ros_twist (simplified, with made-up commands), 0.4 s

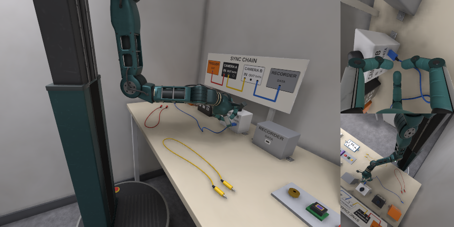R 525 -37 70, 56 20 -80, -80 -12 -59, 20, tips 0 -18 136, 16 9 136, -16 9 136. Base. Camera 129 -652 377, 16 91 -38, 99 -16 4

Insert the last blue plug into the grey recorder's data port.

twist: {linear: {x: -0.027, y: -0.007, z: 0.034}, angular: {x: 0.00, y: 0.00, z: 0.00}}
gripper: {position: 0.021}
thumb: {thumb_x: 0.000, thumb_y: 0.000, thumb_z: 0.000}
index: {index_x: 0.000, index_y: 0.000, index_z: 0.000}
middle: {middle_x: 0.000, middle_y: 0.000, middle_z: 0.000}
cmd_vel: {linear: {x: 0.000, y: 0.000}, angular: {z: 0.000}}
